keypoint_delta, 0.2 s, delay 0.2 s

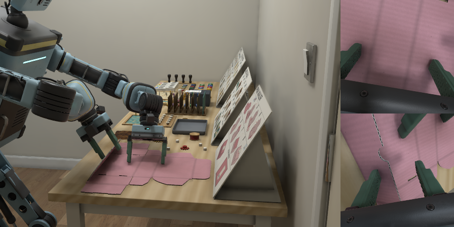R -205 471 1363, 52 85 -8, 84 -52 -13, 57. L -85 515 1395, -7 87 -48, -99 0 14, 110. Base. Camera 533, 0 24 97, 100 0 0

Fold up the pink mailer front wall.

R508508499506497498498500500 L497517498496502506505502503 B500500500
